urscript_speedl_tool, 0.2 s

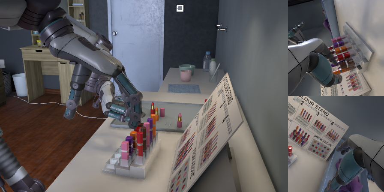R -88 209 550, 0 100 0, 97 0 -23, 119, tips 21 -14 152, 30 130 154, 6 130 155. L -21 348 891, 92 33 -22, 23 2 97, 21, tips 21 -31 153, 22 -91 156, 9 -55 93. Base. Camera 462, 0 30 96, 100 0 0

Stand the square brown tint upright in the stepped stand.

speedl(in_tool([0.000, 0.000, 0.000, 0.00, 0.00, 0.00]), a=5) # right
rq_move(0) # right
set_thumb([0.000, 0.000, 0.000]) # right
set_index([0.000, 0.000, 0.000]) # right
set_middle([0.000, 0.000, 0.000]) # right
speedl(in_tool([-0.090, 0.116, -0.075, 0.01, 0.39, 0.02]), a=5) # left
rq_move(216) # left
set_thumb([0.000, 0.000, 0.000]) # left
set_index([0.006, 0.023, -0.004]) # left
set_middle([0.000, 0.000, 0.000]) # left
set_base([0.000, 0.000, 0.00])
